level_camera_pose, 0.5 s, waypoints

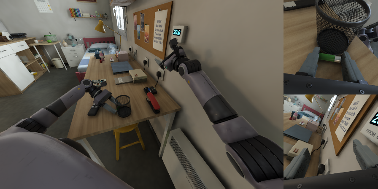R 125 137 543, -25 -1 97, 76 -62 20, 94. L -150 402 404, 78 57 -26, -33 1 -95, 49. Camera 1170, 0 60 80, 100 0 0
R531534386475499597576438520094 L463600351578557474467501405049

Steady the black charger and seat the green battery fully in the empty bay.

L462598353578557474468500405039
